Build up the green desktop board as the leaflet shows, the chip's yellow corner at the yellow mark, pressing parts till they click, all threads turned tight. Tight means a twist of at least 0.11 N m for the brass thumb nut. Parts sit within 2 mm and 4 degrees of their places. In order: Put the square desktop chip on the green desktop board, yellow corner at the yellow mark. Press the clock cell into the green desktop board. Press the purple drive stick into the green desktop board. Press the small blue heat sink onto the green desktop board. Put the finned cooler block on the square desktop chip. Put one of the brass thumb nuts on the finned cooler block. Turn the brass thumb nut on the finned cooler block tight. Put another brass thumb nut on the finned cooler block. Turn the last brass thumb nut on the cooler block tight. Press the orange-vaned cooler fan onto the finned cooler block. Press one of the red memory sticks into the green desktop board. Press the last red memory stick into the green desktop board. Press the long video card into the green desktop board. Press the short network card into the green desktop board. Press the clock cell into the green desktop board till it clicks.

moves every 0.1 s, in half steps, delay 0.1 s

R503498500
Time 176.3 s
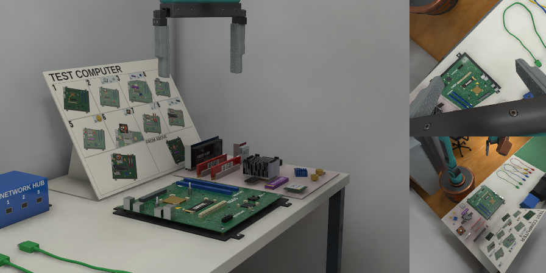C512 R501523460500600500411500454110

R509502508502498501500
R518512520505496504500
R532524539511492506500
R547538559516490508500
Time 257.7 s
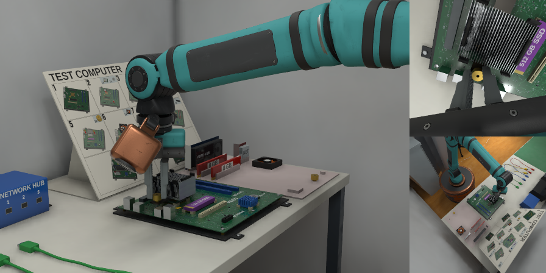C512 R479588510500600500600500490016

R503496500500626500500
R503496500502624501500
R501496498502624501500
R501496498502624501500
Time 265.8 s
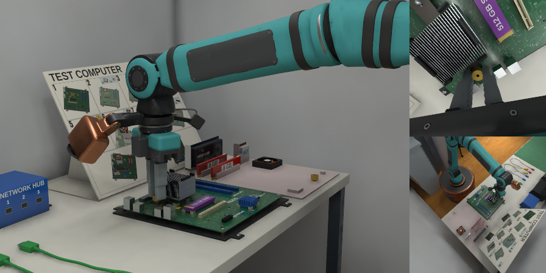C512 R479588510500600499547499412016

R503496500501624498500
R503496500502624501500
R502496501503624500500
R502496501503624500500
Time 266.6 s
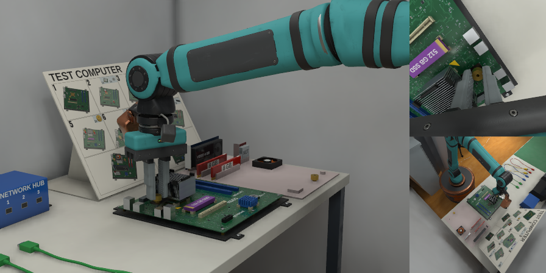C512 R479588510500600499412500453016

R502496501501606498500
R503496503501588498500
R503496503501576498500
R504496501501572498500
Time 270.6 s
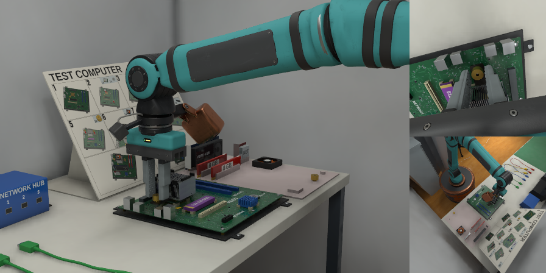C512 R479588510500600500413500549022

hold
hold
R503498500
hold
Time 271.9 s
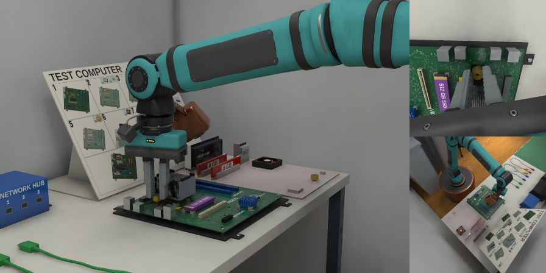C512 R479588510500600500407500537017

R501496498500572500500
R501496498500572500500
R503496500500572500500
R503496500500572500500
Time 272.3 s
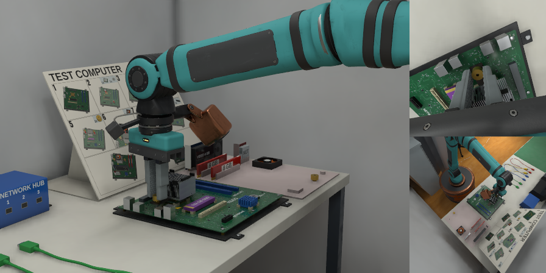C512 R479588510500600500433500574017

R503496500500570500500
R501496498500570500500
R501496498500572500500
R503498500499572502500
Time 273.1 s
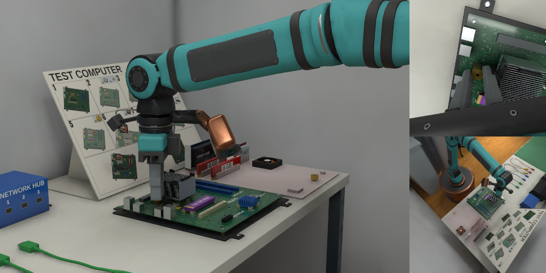C512 R479588510500600500515500599016

hold
hold
R503496500500514500500
R503496500500528500500
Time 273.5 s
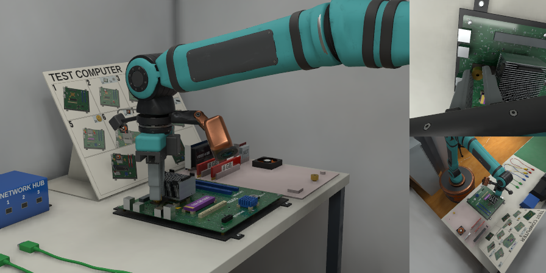C512 R479588510500600500520500598016

R503496500500540500500
R503498500500540500500
R503498500500528500500
hold
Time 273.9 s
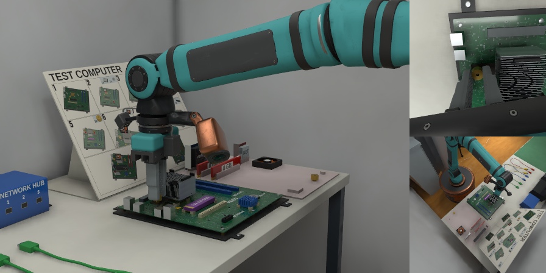C512 R479588510500600500541500591017

hold
R502498501502502501500
hold
hold
R502498501500500500510
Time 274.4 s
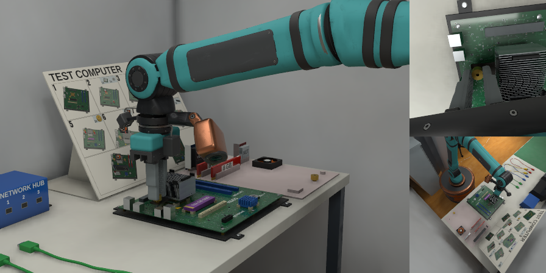C512 R479588510500600500544500590017

R502498501500500500506
R503494500
R504476498
R504456498
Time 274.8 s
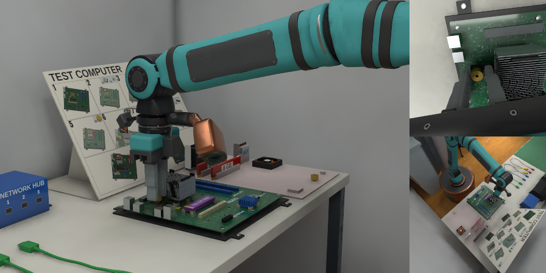C512 R479588510500600500544500590023

R506440499500498500500
R510436503500492500500
R533444517500472500500
R559456533502448501500
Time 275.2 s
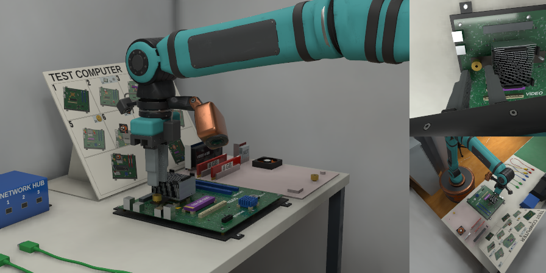C512 R479579510500600500542500591023

R587470551502422501500
R604482560500406500500
R613490564500398500500
R616496564501396498505
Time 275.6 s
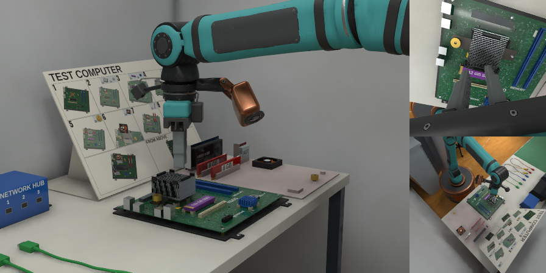C512 R492573518500600500501500600023

R617502565503396500500
R616504567503396500500
R617506568503394500500
R616510567501394498500
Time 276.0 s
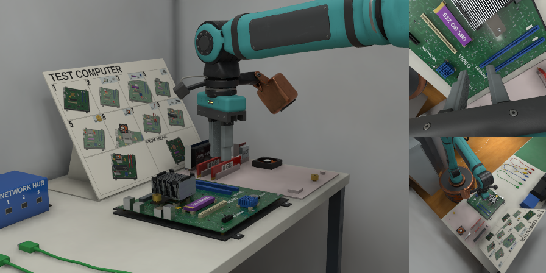C512 R513573530499600500440500580028

R617512565501396498500
R616514564501396498500
R617514565503396500500
R614514566502396501500
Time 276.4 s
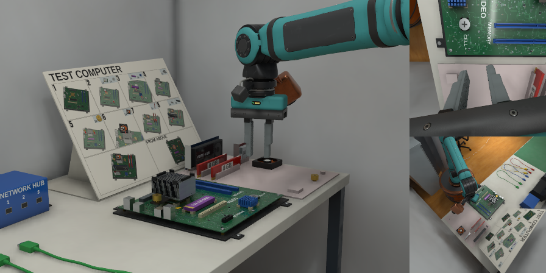C512 R533576542500600499403500526028

R614516566502396501500
R613520564501398498500
R605520558501406498500
R589518550501418498500
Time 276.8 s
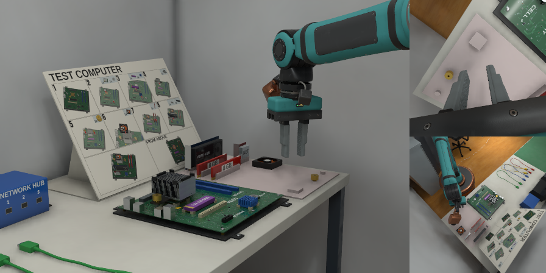C512 R554579554500600499408499461028

R564516535502440501500
R541512523502462501500
R521506509500482500500
hold
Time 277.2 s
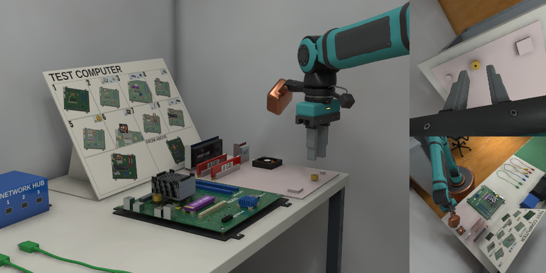C512 R567583562499600500432499427028

hold
hold
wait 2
R497498497
hold
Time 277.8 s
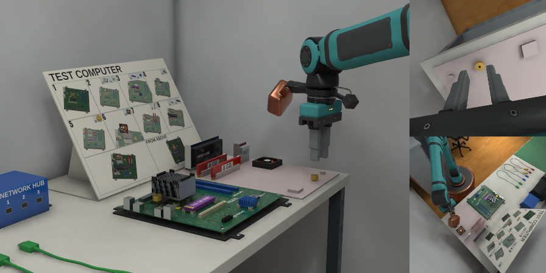C512 R568583563500600500434500425028

hold
R500498497
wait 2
R498516499
R496536502
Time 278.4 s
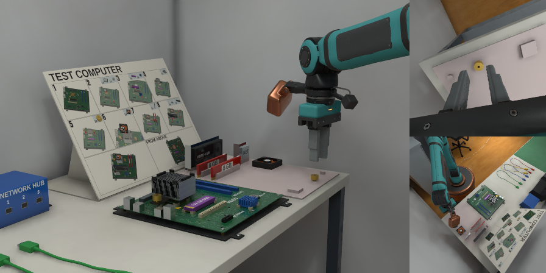C512 R567583562500600500434500425028

R493548502
R492546504
R494536501
R497528500
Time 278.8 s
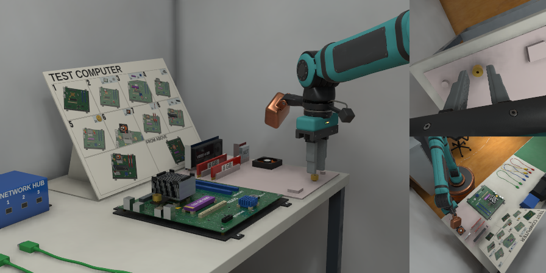C512 R566591563500600499434500425028

R500514500
R500506500
hold
hold
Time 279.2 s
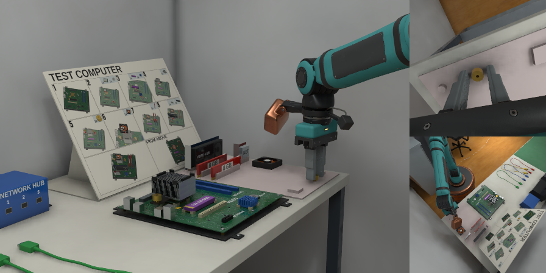C512 R566595563500600500434500425028

hold
R500496497500500500472
hold
hold
hold
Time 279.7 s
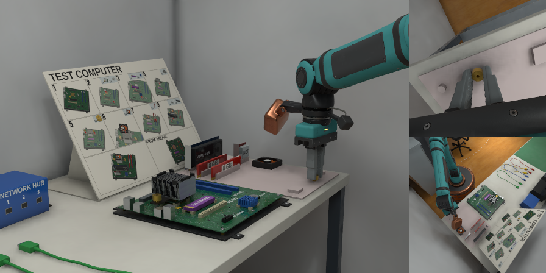C512 R566595563500600499434500425017

R501494498
R497478497500496500500
R489458494500488500500
R466436485500462500500
R442426473502434501500
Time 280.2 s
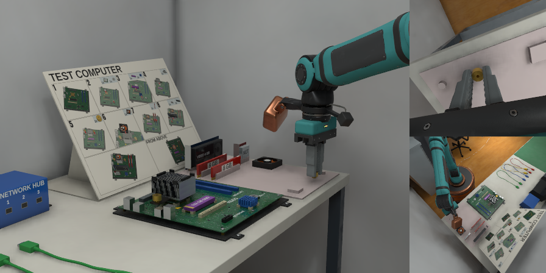C512 R565592563500600499436499423017

R418432464500408500500
R407446459500394500500
R401464457500386500500
R399474456499384502500
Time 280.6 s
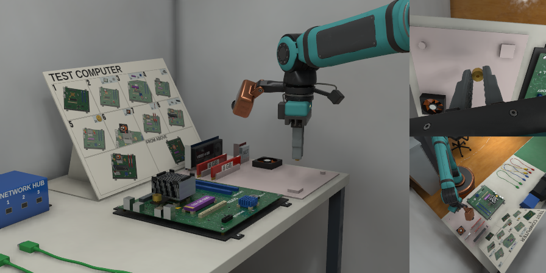C512 R552580558501600500481500402017

R398482455499384502500
R399486456499384502500
R399494456499384502500
R399498456499384502500
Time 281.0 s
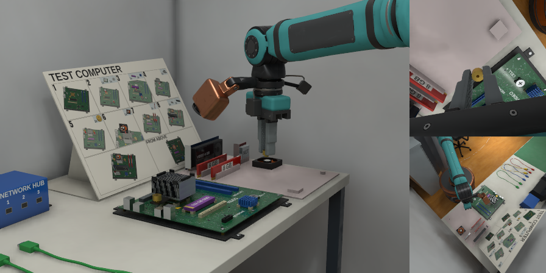C512 R534576550500600501552500414017

R398502457498384499500
R398506457498384499500
R399512456500384500500
R402516456499386502500
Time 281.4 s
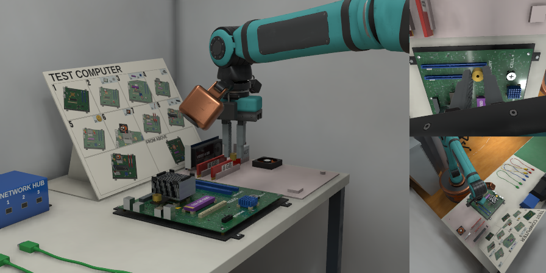C512 R515577542501600500596499471017

R409520459499394502500
R420526465499406502500
R444528474500434500500
R467524483500460500500
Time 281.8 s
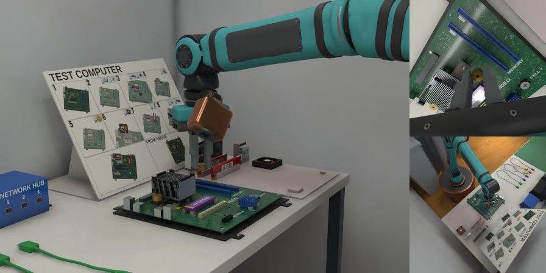C512 R498581535500600500593500538017

R488514493500482500500
R497504497
hold
hold
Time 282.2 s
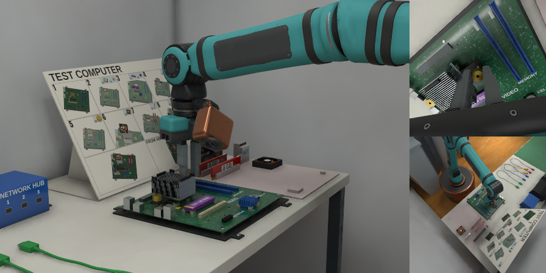C512 R494584533500600500584500554017

hold
hold
R504496501
hold
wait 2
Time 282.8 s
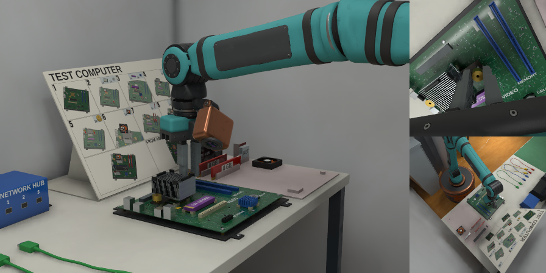C512 R494584533500600500584500554017

R504504498
R504510498
R503516500
R503514500500506500500
R503510500500544500500
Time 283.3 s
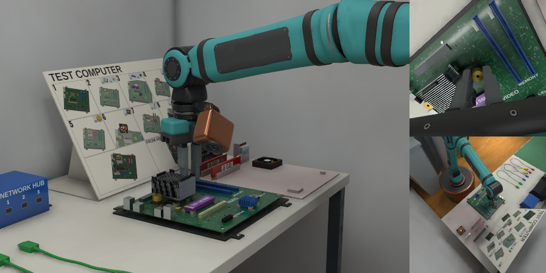C512 R494586533500600500584500554017

R504502498500586500500
R503498500500614500500
R503498500500622500500
R503498500500624500500
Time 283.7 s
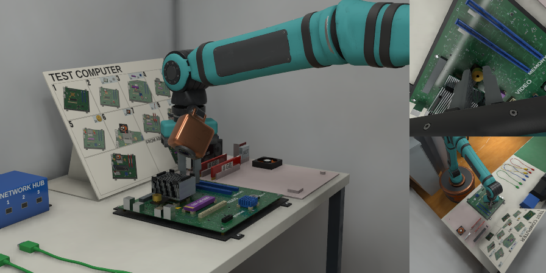C512 R494588533500600500599500514017

R503498500502624501500
R503498500502624501500
R503498500502624501500
R503498500502624501500
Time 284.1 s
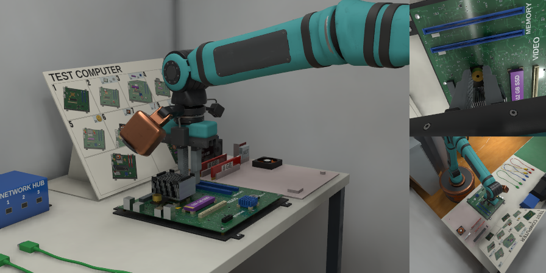C512 R494588533501600500580499440017

R503498500502624501500
R503498500502624501500
R503498500502624501500
R503498500500624500500
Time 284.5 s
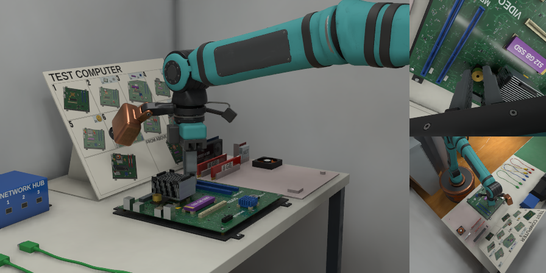C512 R494588533500600499514499401017

R503498500501624498500
R502498501501624498500
R502498501501624498500
R502498501503624500500
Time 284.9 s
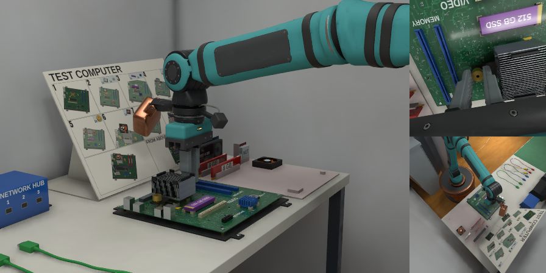C512 R494588533500600499440499420017

R502498501501624498500
R502498501501624498500
R502498501501624498500
R503498500501624498500
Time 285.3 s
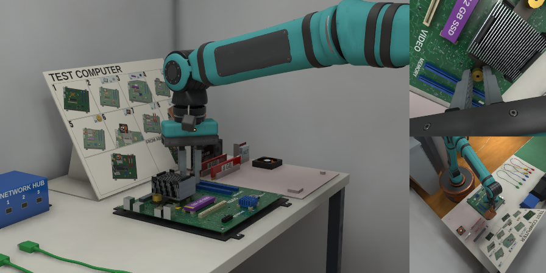C512 R494588533500600499401500486017

R503498500501624498500
R503498500501624498500
R504498501501624498500
R504498501500624500500
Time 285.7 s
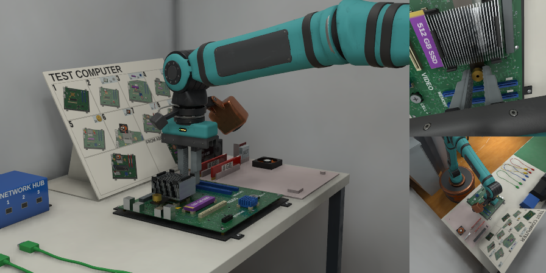C512 R494588533500600500420500560017

R503498500500624500500
R503498500500624500500
R503498500498624499500
R503498500498624499500
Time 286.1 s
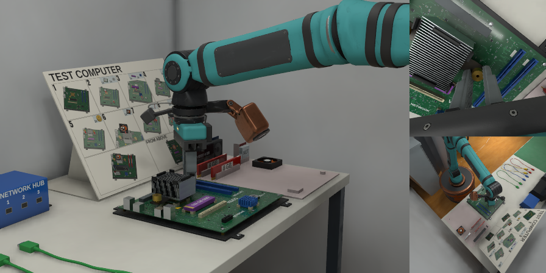C512 R494588533500600501486499599017

R503498500500616500500
R503496500500580500500
R503496500499540502500
hold
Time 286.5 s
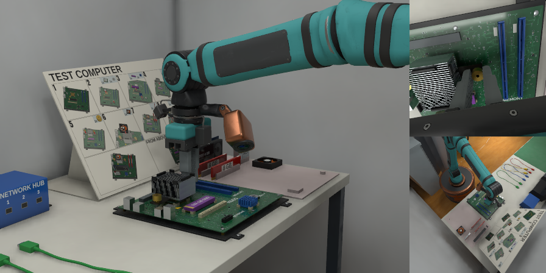C512 R494588533500600500554499584016

hold
hold
R503498500500498500510
R503498500500498500506
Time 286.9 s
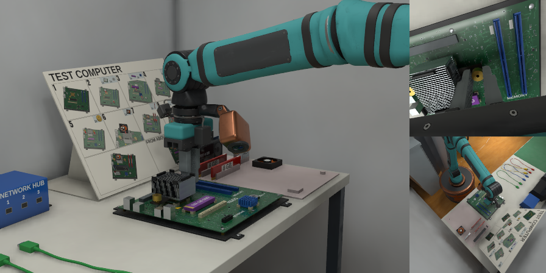C512 R494588533500600500558500581016

hold
hold
R503496500500476500500
R503496500500434500500
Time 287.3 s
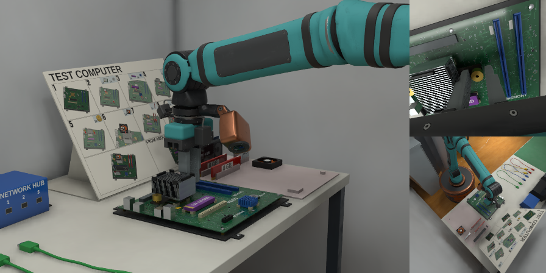C512 R494588533500600500557500582022

R503496500502398501500
R501496498502380501500
R501496498500376500500
R501498498500376500500
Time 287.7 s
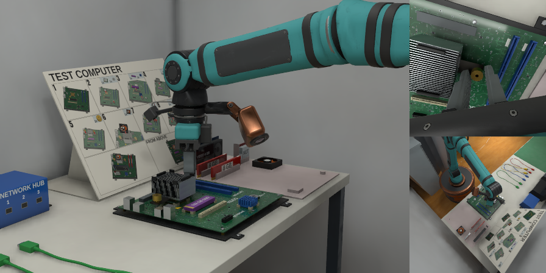C512 R494588533500600500499500600022

R503498500500376500500
R504498498502376501500
R504496498502376501500
R501496498502376501500
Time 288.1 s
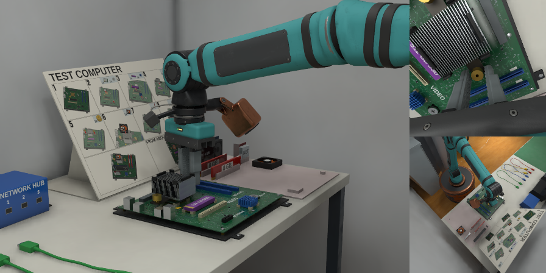C512 R494588533500600499428500570022

R501496498502376501500
R503498500502376501500
R503498500502376501500
R503498500500376500500
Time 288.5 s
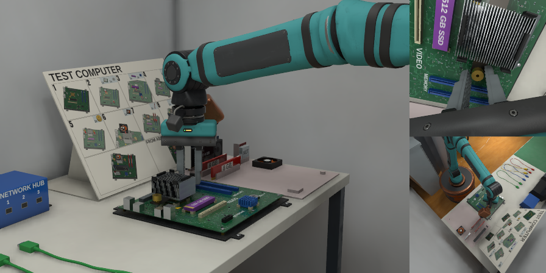C512 R494588533500600500400500498022

R503496500500376500500
R503496500500376500500
R503496500499376502500
R501498498499376502500
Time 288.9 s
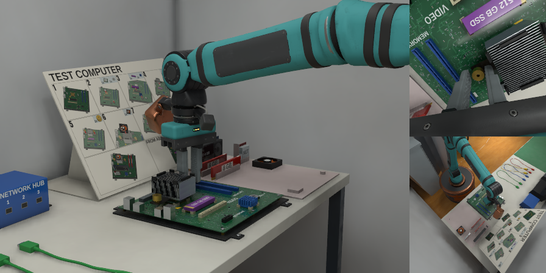C512 R494588533501600500430501428022

R503498500499378502500
R503498500499378502500
R504496498499376502500
R501496498499376502500
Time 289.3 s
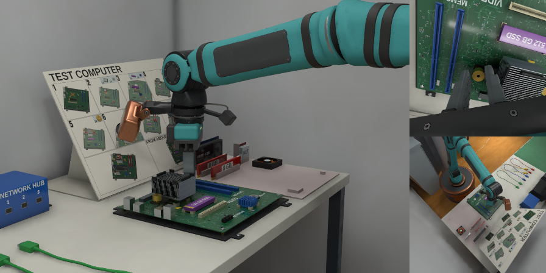C512 R494588533500600500501500400022

R501496498500376500500
R503498500500376500500
R503498500500376500500
R503496500499376502500
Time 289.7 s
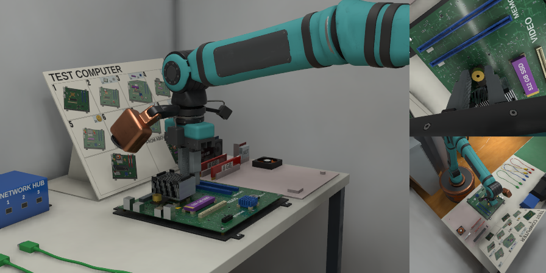C512 R494588533500600500572500430022

R503496500500376500500
R503498500500376500500
R501498498498400499500
R501498498498442499500
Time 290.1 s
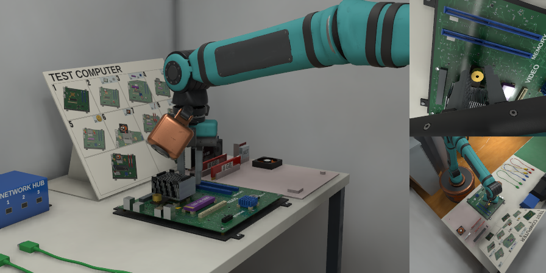C512 R494588533500600500600500501022

hold
R503496500500496500500
hold
hold
hold
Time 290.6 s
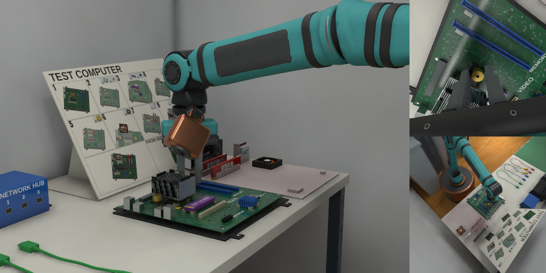C512 R494588533500600500598500518022

R503498497500500500478
hold
hold
hold
